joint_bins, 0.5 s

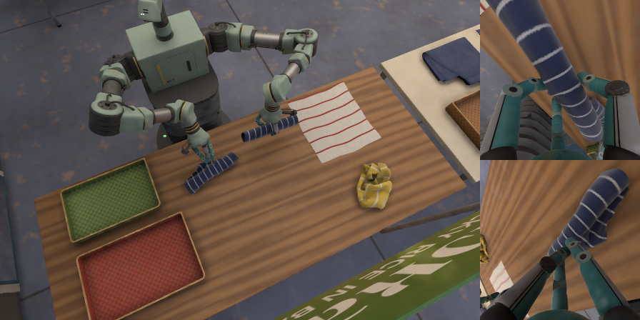R joints 120 14 -122 130 80 -74 -46, 469 -19 115, 56 13 -82, -80 -18 -58, 15, tips 0 13 145, 13 12 156, -15 8 155. L joints 105 55 -95 115 -118 112 24, 445 275 136, 3 0 -100, 100 0 3, 45, tips 0 39 148, 19 -18 145, -19 -18 144. Torso joints 255. Base. Camera 927 -88 1203, -34 16 -93, 41 91 1

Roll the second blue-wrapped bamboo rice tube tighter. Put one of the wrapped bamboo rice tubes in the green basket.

122 127 121 146 96 100 168 12 128 120 132 128 128 128 128 128 128 128 128 128 128 128 128 128 55 128 128 128 128 128 128 128 128 128 128 128 128 128
